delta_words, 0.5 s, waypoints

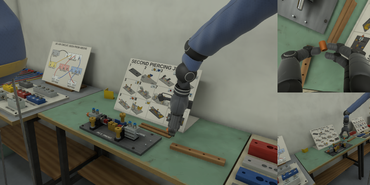R 153 467 846, -9 98 16, 28 -13 95, 12, tips 0 -19 159, 15 17 161, -15 14 159. Base. Camera 521, 1 34 94, 100 -2 0

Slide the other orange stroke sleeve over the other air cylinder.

R left 59 down 1 near 54 tipaway 6 cw 30 tipleft 13 close 12t500502499i500496498m500500500 B500500500
